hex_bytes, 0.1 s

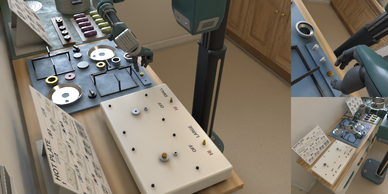R -36 829 1192, 0 100 1, 59 -1 81, 31, tips 15 24 125, 24 70 126, 6 70 126, -10 40 66, -22 39 59. Base. Camera 1767, -1 65 76, 100 2 0

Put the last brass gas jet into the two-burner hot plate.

80181981E800800800AC8800800800800800800800800800800800800800800800800800800
